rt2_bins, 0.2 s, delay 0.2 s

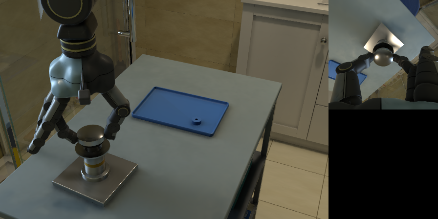R 753 264 973, 0 0 -100, 76 66 0, 47, tips 0 -37 175, 30 106 171, 0 33 178, -30 99 175. Camera 290 726 1462, 44 -70 -57, -85 -53 0

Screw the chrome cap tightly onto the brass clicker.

0 128 128 128 127 127 53 201 128 128 128 128 128 128 128 128 128 128 128 128
